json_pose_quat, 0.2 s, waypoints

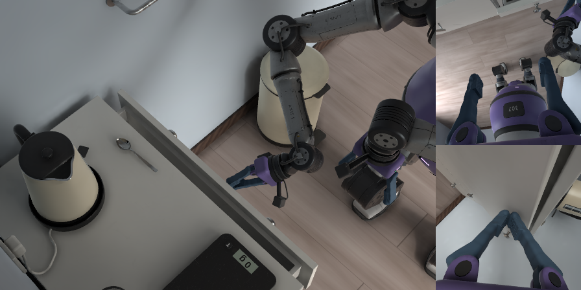R 579 -344 745, 65 -55 -53, 41 -34 85, 0. L 486 -56 1045, 0 0 -100, 0 -100 0, 100. Camera 1092 144 2169, -34 -36 -87, -71 70 -1
{"right": {"position": [0.579, -0.344, 0.745], "rotation": [0.440, 0.793, 0.369, 0.203], "gripper": 0.000}, "left": {"position": [0.486, -0.056, 1.045], "rotation": [0.000, 1.000, 0.001, 0.001], "gripper": 0.100}}

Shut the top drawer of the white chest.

{"right": {"position": [0.619, -0.344, 0.745], "rotation": [0.439, 0.793, 0.370, 0.204]}, "left": {"rotation": [0.000, 1.000, 0.001, 0.000]}}
